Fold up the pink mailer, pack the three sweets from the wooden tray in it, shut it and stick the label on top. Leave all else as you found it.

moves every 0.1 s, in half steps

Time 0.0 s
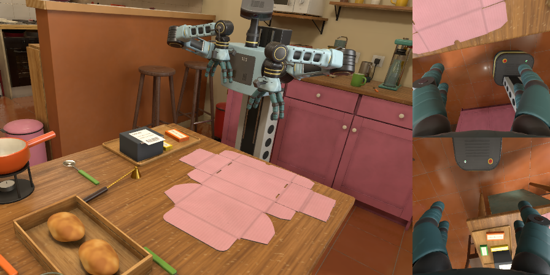C524 R525576599500600500563500422112t519434631i519566631m481566631r481434631e470540648 L568588520500600500437500578112t519566631i519434631m481434631r481566631e641538543

R500500503 L500498503
R500496503 L500494503
R500484503e500486500 L500484503e499486499
R500468503e500470500 L500470503e500470500
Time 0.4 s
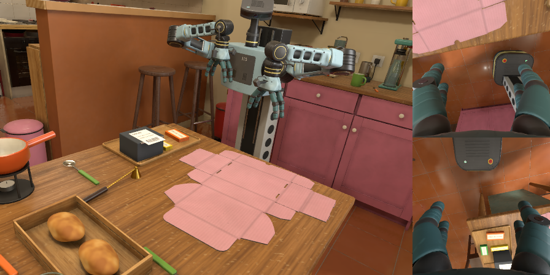C524 R525575599500600500563500422112t519434631i519566631m481566631r481434631e470540648 L568587520500600500437500578112t519566631i519434631m481434631r481566631e641538543

R500452503e501456499 L502452504e500456500
R502440504e501446499 L502440504e499450499
R500438503e501442499 L500436503e499446499
R500438503e501442499 L501436501e499444499
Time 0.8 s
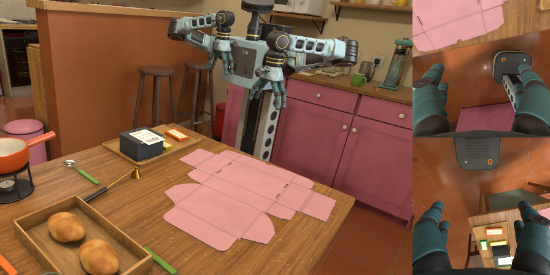C524 R525565599500600500563500422112t519434631i519566631m481566631r481434631e470531648 L568577520500600500437500578112t519566631i519434631m481434631r481566631e641530543

R500442503e501444499 L501440501e499444499
R500444503e500446500 L500444503e500446500
R500446503e500448500 L500446503e499448499
R500448503e500448500 L500448503e499448499
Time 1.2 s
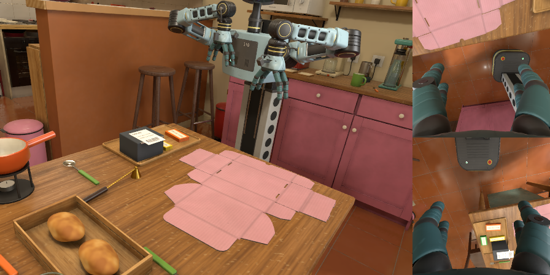C524 R525556599500600500563500422112t519434631i519566631m481566631r481434631e470522648 L568567520500600500437500578112t519566631i519434631m481434631r481566631e641521543

R500448503e500448500 L500446503e500448500
R500450503e500450500 L500450503e500450500
R502452504e500452500 L502452504e500452500
R502452504e499454499 L502452504e500454500
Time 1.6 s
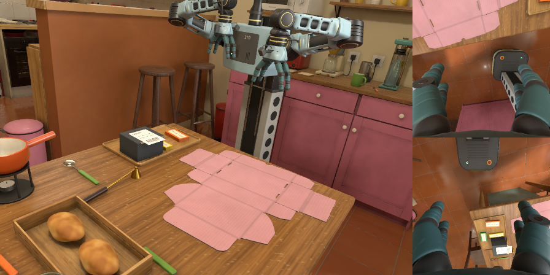C524 R525547599500600500563500422112t519434631i519566631m481566631r481434631e470513648 L568559520500600500437500578112t519566631i519434631m481434631r481566631e640512543

R500456503e499454499 L502454504e501454499
R500466503e499460499 L500466503e500458497
R500482503 L500480503
hold
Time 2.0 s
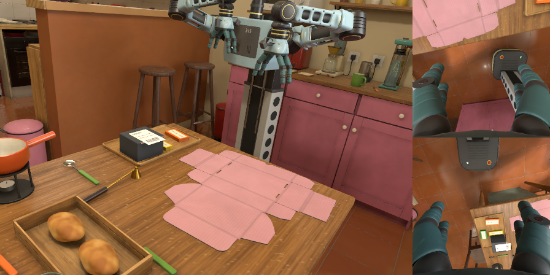C524 R525543599500600500563500422112t519434631i519566631m481566631r481434631e470507648 L568554520500600500437500578112t519566631i519434631m481434631r481566631e641505543

hold
hold
R459510509494498489500t500508500i500492500m500492500r500508500e468506550 L499498504t500492500i500508500m500508500r500492500
R417522514488496478500t500512500i500488500m500488500r500512500e442530593 L496498504t500488500i500512500m500512500r500488500
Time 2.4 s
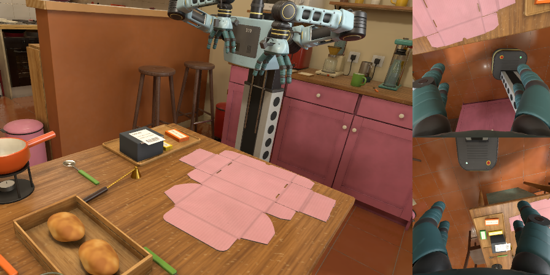C524 R522543599503600499563497423108t519438632i519563632m481563632r481437632e469507649 L568554520500600500437500578109t519562631i519437631m481437631r481563631e641505543

R383532518483496468500t500511500e429560622 Lt500488500i500512500m500512500r500488500
R371536520483496465500t500511499i500489499m500489499r500511499e439576626 Lt500489500i500511500m500511500r500489500
R372536519481496467500t500511500i500489500m500489500r500511500e455576624 Lt500489500i500511500m500511500r500489500
R375536518481496467500t500511500i500489500m500489500r500511500 Lt500489500i500511500m500511500r500489500
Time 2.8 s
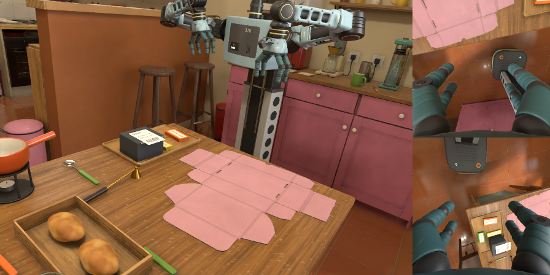C524 R501549601523597489563476426080t519453631i519549631m481549631r481451631e458517670 L567554520500600500437500578081t519548631i519451631m481451631r481549631e640505543

R376536517482496470500t500512500i500488500m500488500r500512500 Lt500489500i500511500m500511500r500489500
R375538518482498473500t500512500i500489500m500489500r500511500 Lt500489500i500511500m500511500r500489500
R372538519481498477500t500512500i500489500m500489500r500511500 Lt500489500i500511500m500511500r500489500
R372538519479500481500t500512500i500488500m500488500r500512500 Lt500488500i500511500m500511500r500489500
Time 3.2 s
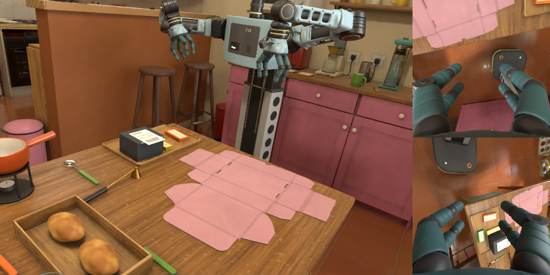C524 R481555603540589479558458430054t519467631i519537631m481537631r481463631e455528686 L567554520500600500437500578055t519534631i519463631m481463631r481537631e640505543

R373538520478504485500t500512500i500488500m500488500r500512500 Lt500488500i500512500m500512500r500488500
R375536518477506490500t500512500i500488500m500488500r500512500 Lt500488500i500512500m500512500r500488500
R378536518476508494500t500512500i500488500m500488500r500513500 Lt500487500i500513500m500513500r500487500
R376536517477510498500t500506500i500488500m500488500r500512500 Lt500494500i500513500m500513500r500487500
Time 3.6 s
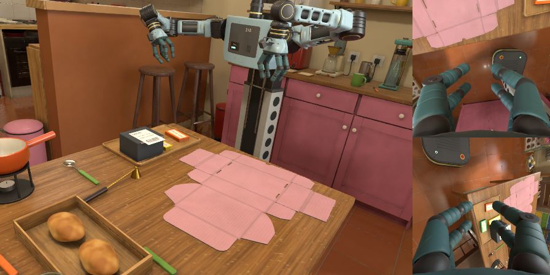C524 R460562605545583466553445435026t519481631i519523631m481523631r481477632e457533695 L567554520500600500437500578027t519520632i519476632m481476632r481524632e640505543

R376538517477510498500t500505500i500494500m500494500r500506500 Lt500494500i500506500m500506500r500494500
R376536517476510500500i500494500m500494500r500505500 Li500506499m500506499r500494499
R376538517476510500500t500506499i500494498m500494498r500506498 Lt500494498i500506498m500506498r500494498
R385534517477512501500t500501500i500498500m500498500r500502500 Lt500499500i500503500m500503500r500497500
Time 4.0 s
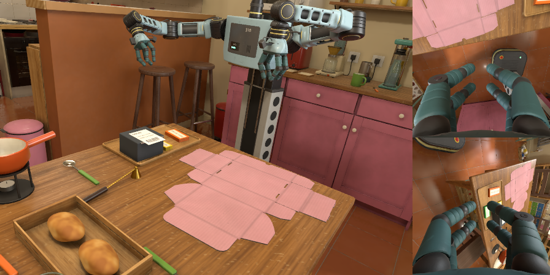C524 R438568608544577453548436441014t519485631i519516631m481516631r481484631e457537696 L567554520500600500437500578014t519515631i519484631m481484631r481516631e640505543

R420524511m500499500r500501500 Li500501500m500501500r500499500
R458512505
Lt500501500
hold
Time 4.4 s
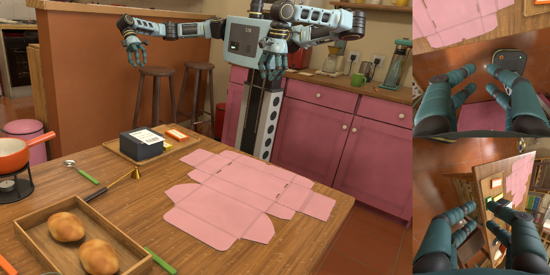C524 R430570609542575448547433442016t519484631i519516631m481516631r481484631e457538695 L567554520500600500437500578015t519516631i519484631m481484631r481516631e640505543

hold
hold
R501498501499500499500
hold
L503498503
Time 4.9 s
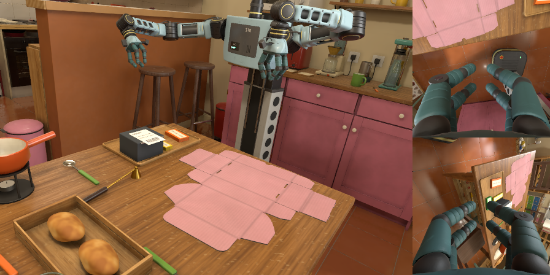C524 R430570608542574448547433442016t519484631i519516631m481516631r481484631e457538695 L567554520500600500437500578016t519516631i519484631m481484631r481516631e640505543

hold
hold
L503500503
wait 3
L500500503
L492502509505500507500
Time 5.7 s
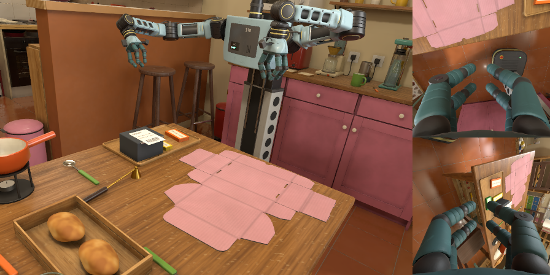C524 R430570608542574448547433442016t519484631i519516631m481516631r481484631e457538694 L567554520500600500437500578016t519516631i519484631m481484631r481516631e640505543

L474506520512502516500e500508497
L451506533521502530500e500516494
L424504547532500545500e502526491
L398494561542498560500e501536487
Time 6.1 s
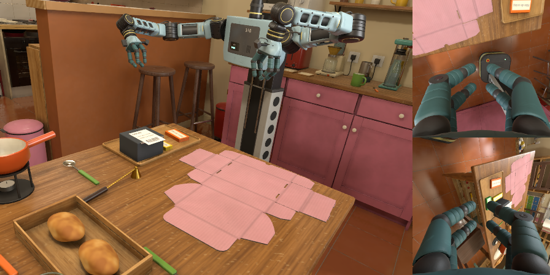C524 R430570608542574448547433442016t519484631i519516631m481516631r481484631e457538694 L558555526482597513440478577016t519516631i519484631m481484631r481516631e641507542

L376478571552492574500e502546486
L359452574561486585500e495554482
L346420568571478594500
L344388550581466598500
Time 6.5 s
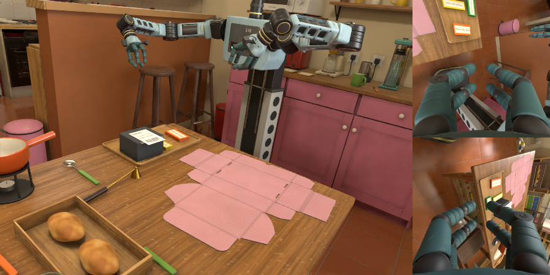C524 R430570608542574448547433442016t519484631i519516631m481516631r481484631e457538694 L533546538439568539457429556016t519516631i519484631m481484631r481516631e640515539

L348364518589454598500
L359354480600440592500
Re500502497 L374366436608428577500e462568473
L389402399616418557500e451566471
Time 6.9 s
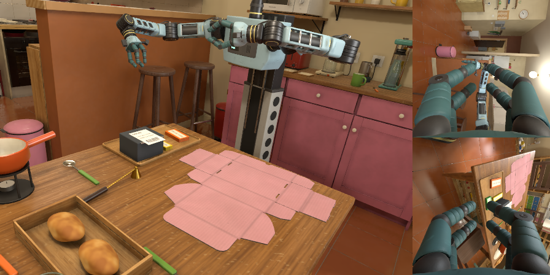C524 R430570608542574448547433442016t519484631i519516631m481516631r481484631e457538695 L509522534406506533492400496016t519516631i519484631m481484631r481516631e636526535

L401458374620414534500e441560470
L410526367625412508500e429558471
Re500494500 L419598372631414478500e418554471
L431658391637422454500e408548473
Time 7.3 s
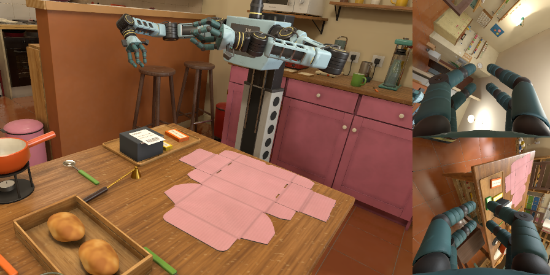C524 R430570608542574448547433442016t519484631i519516631m481516631r481484631e457539695 L495523513401491488514422439016t519516631i519484631m481484631r481516631e625536530

L448696423642432437500e404544477
L469706463643444430500e400534482
R503500503 L485690502640454430500e402524486
L495656538634466433500
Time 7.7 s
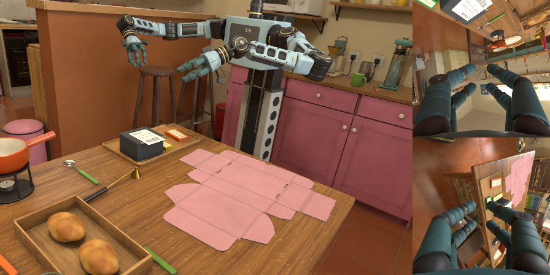C524 R430570608542574448547433442016t519484631i519516631m481516631r481484631e457538695 L488557502416545470525483405016t519516631i519484631m481484631r481516631e610542527

L500616568626476439500
L501576591618486445500
L503542600608494453500e419504502
L503514603596500457500e428498505
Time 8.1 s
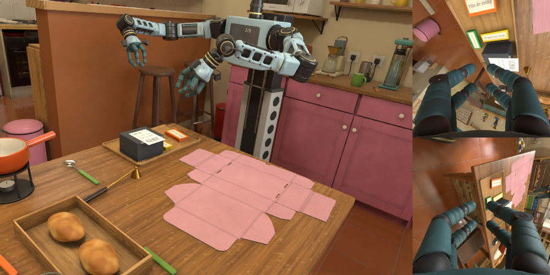C524 R430570608542574448547433442016t519484631i519516631m481516631r481484631e457538695 L488574516439579507539538416016t519516631i519484631m481484631r481516631e597544526

L504494596583506465500e438496506
L505480583568508473500
L506476568553510481500
L505478548538508486500
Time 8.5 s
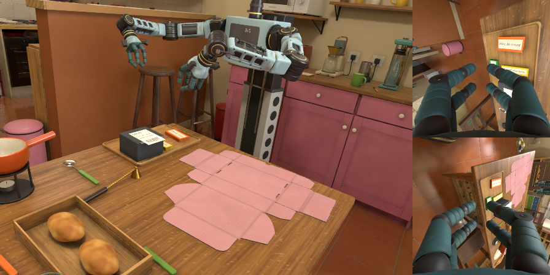C524 R430570609542574448547433442016t519484631i519516631m481516631r481484631e457538695 L489572532455577545546564438016t519516631i519484631m481484631r481516631e588544527

L506484529524506492500
hold
hold
hold
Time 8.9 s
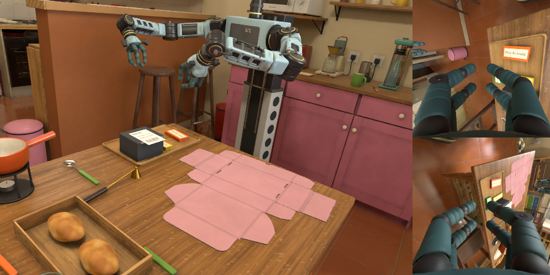C524 R430570609542574448547433442016t519484631i519516631m481516631r481484631e457538695 L490570535458574552546567442016t519516631i519484631m481484631r481516631e586544527

hold
hold
B502505502
B504513505
R504498496 B507523509
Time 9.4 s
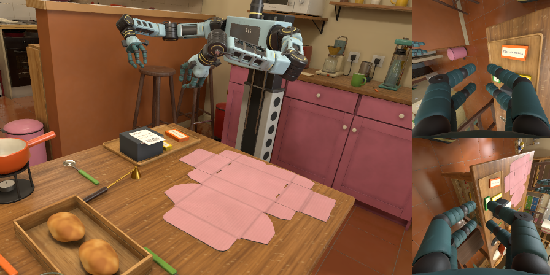C524 R432570605543574448547432443016t519484631i519516631m481516631r481484631e458538692 L492570532458575551547567442016t519516631i519484631m481484631r481516631e587544525

B510531513
B513539516
B515546518
B516552521
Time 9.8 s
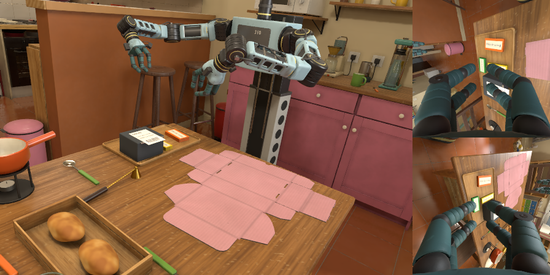C524 R440570583545574450549433445016t519484631i519516631m481516631r481484631e462538670 L503570512455574550550567445016t519516631i519484631m481484631r481516631e599544510

B517557523
L504498501 B519561525
B520564526
B520565526
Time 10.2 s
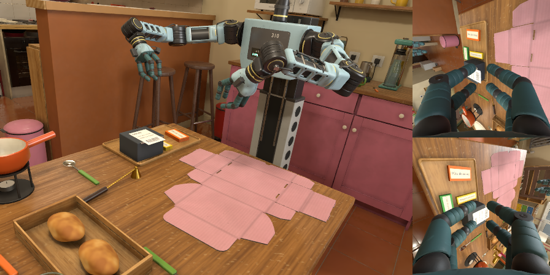C524 R458570542549574454554433449016t519484631i519516631m481516631r481484631e472538636 L527570478451574546554567449016t519516631i519484631m481484631r481516631e620544487

B520565526
B520565526
B519563526
B518559524
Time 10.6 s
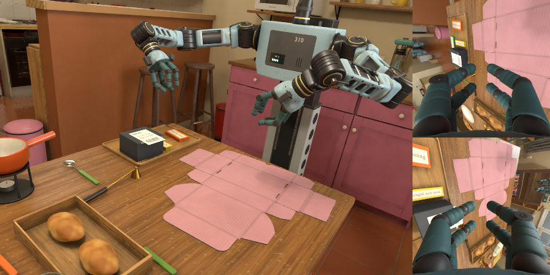C524 R479570506553574458558433454016t519484631i519516631m481516631r481484631e485538601 L553570447448574542558567453016t519516631i519484631m481484631r481516631e645544463

B517555522
B515549520
B513542517
B511535514
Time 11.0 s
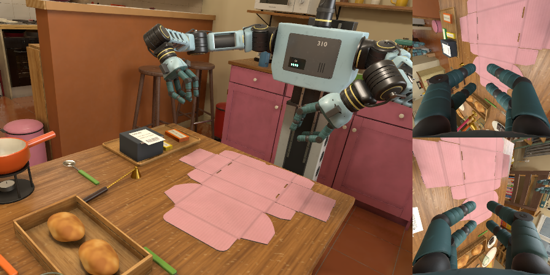C524 R496570481555574462561433457016t519484631i519516631m481516631r481484631e497538575 L573571426445574539560567457016t519516631i519484631m481484631r481516631e665544447

B509528511
B506519508
B503510504
hold
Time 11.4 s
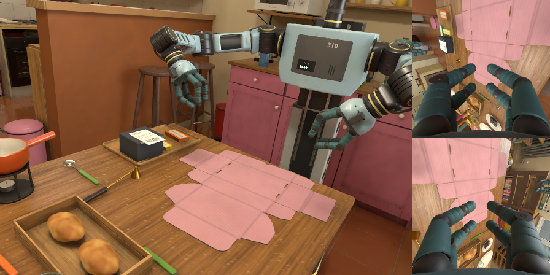C524 R502570472556574463561433458016t519484631i519516631m481516631r481484631e502538564 L580571419444574538561567458016t519516631i519484631m481484631r481516631e674544441

hold
hold
hold
hold
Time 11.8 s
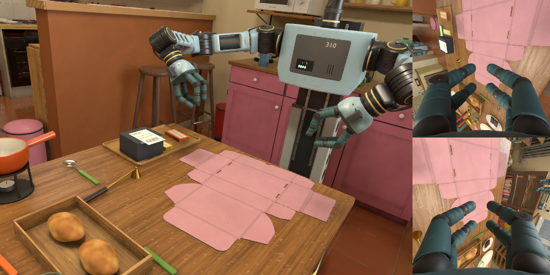C524 R501570474556574462561433458016t519484631i519516631m481516631r481484631e502538564 L579570420445574537561567458016t519516631i519484631m481484631r481516631e673544441

hold
hold
hold
R500538503 L500538503
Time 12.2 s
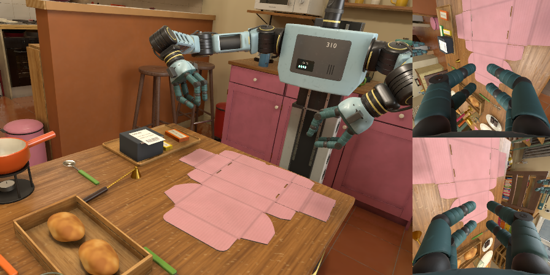C524 R501570473556574462561433458016t519484631i519516631m481516631r481484631e502538564 L579571420445574537561567458016t519516631i519484631m481484631r481516631e673544441

R501578501 L500578500
R500608500 L500610500
R500618500 L500618500
R501620501 L500620500
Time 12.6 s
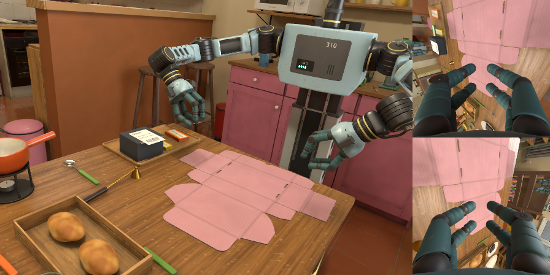C524 R501588473556574463561433458016t519484631i519516631m481516631r481484631e503544563 L579588420445574538561567458016t519516631i519484631m481484631r481516631e673550442

R501620501 L501620501
R501620501e516538477 L501620501e479536514
R499620501 L501620501
R499620501 L500620500
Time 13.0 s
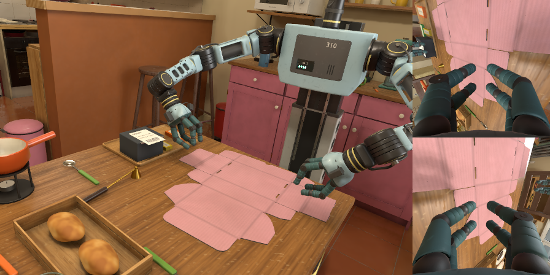C524 R501606473556574463561432459016t519484631i519516631m481516631r481484631e506551560 L579606420445574538561567458016t519516631i519484631m481484631r481516631e670557445

R500618503 L500616500
R501602501 L501602501
R503582503 L503582503
R503558503 L503560503
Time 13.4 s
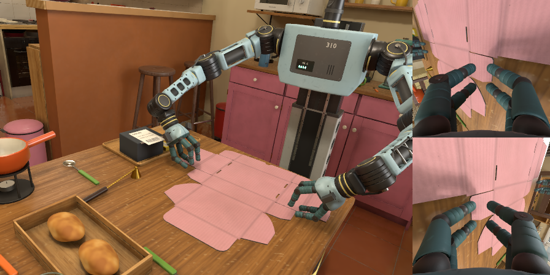C524 R501625473556574462561432459016t519484631i519516631m481516631r481484631e511557553 L579625420444574538561567458016t519516631i519484631m481484631r481516631e665563448

R503540503 L501542501
R503522503 L501522501
hold
hold
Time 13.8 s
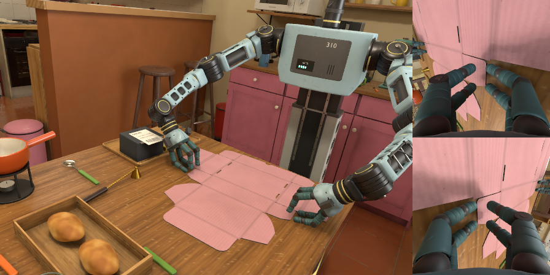C524 R501629473556574462561433459014t519486631i519516631m481516631r481486631e513559551 L579629420444574538561567458014t519514630i519484631m481484631r481514630e662564449

R501504501t500498501 L500504503
Rt500497501r500497501 Lt500503501r500502501
Rt500496501r500496501 L500502503r500503501
Rt500495501r500495501
R507500498 L497500506t500504501r500504501
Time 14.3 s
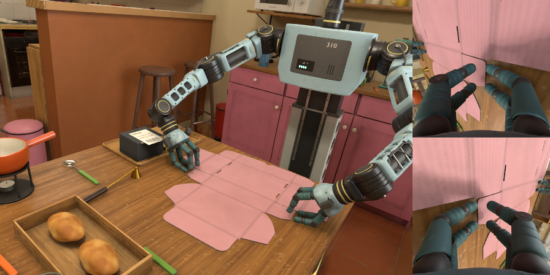C524 R501629473556574462561433458014t519487630i519516631m481516631r481487630e513559550 L579629420445574537561567458014t518514630i519484631m481484631r481514630e662564449

R514498494t500494502r500494502 L492498509t500505502r500504502
R518496489r500494502 L486498512r500504502
R518498489 L486498512r500504502
R515494492t500495501r500495501 L488496510t500504501
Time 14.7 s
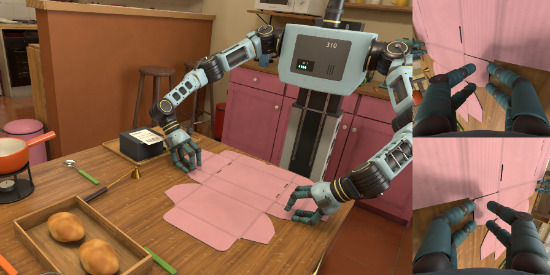C524 R502628472555574462561433458016t519484631i519516631m481516631r481484631e513559551 L577628421445574537561567458016t518516631i519484631m481484631r481516631e662564449

R511488497 L492488509
R519484491r500497501 L504484498
R536484479t500499500 L525484485r500501500
R552484466t500501499i500498499m500499499r500501499e501496496 L545484471t500499500
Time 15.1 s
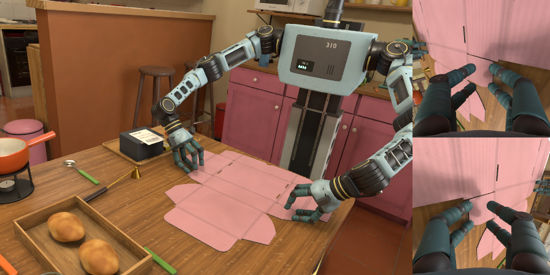C524 R504627470555574463561433458021t519479632i519516631m481516631r481479632e512559552 L577627421445575537562567458019t518519632i519484631m481484631r481520633e663564449

R563486460t500507498i500493498m500493498r500509497e504496490 L556486465t500497500r500498499
R558484463t500509497i500490497m500491497r500512496 L550486469t500496499r500497499
R540482477 L529482483t500495499r500496499
R528474485i500495498 L506474500r500495498
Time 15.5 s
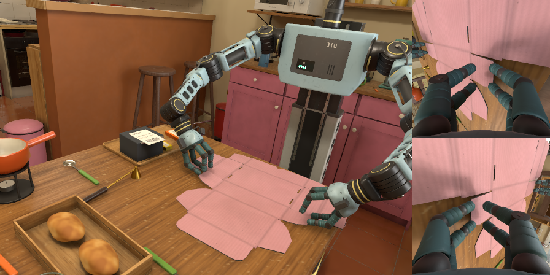C524 R513624464555575463562434458009t519484630i519509629m481509629r481484630e512558552 L586625415445575537561567458020t518520632i519484631m481484631r481520632e667562448

R522464488 L486464512t500494498r500495498
R528458485499500499500 L475458521t500493498r500494498e502486491
R536458479t500504499r500507498 L467458527501500501500r500494498
R543464474t500502500r500505499 L460462532t500495499i500504499m500504499
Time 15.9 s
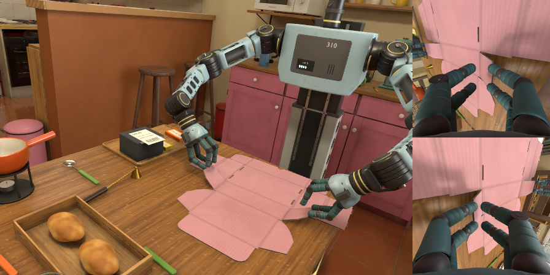C524 R516617462555575462562434458002t519488628i519507628m481507628r481488628e511556553 L584618416445575537562566457017t518517631i519484631m481484631r481516631e669560447

R545472471i500502500m500502500r500502500 L454470536t500494498i500509497m500509497r500492497
R547480470t500497502i500504501m500503501r500499502 L449480538t500495498i500513495m500513495r500491497
R550486469t500495503i500505502m500505502r500497503 L448488539t500498500i500508497m500508497r500495499
R551496468r500495503 L448494539t500503502i500501500m500501500r500500501
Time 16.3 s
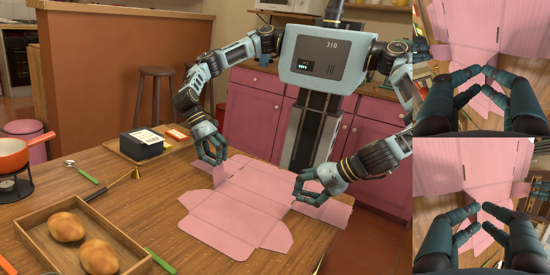C524 R524613457555574462561433458002t519492628i519510629m481509629r481492628e511556551 L577613421445575537562567458000t518507627i519493628m481493628r481507627e667559446

R555504466t500494503i500504502m500504502 L448502539t500505503i500496501m500497501r500504502
R558516463m500503501 L444512541t500506503i500495502m500496502
R558528463r500494502 L444524541t500506503m500496502r500505503
R552538466t500493502i500502500m500502500e528512460 L448536539t500507503i500496502m500496502r500506503
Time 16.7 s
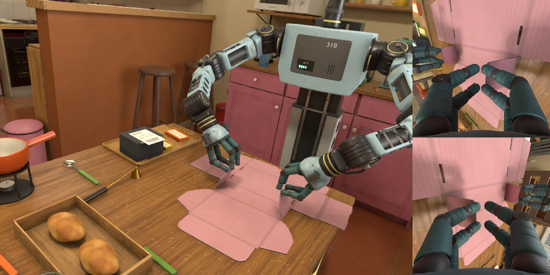C524 R533614451555574462561433458005t518492628i519513631m481513631r481492628e514557546 L568614427445574538561567458002t518508628i519489629m481490630r481508628e662561447

R545548471 L455546535i500497501
R537552477 L463550529m500497500r500505501
R529558486r500498501 L475556521m500498500
R518550492t500498501i500502501m500502501r500497501 L487550515t500503501i500497501m500497501r500503501
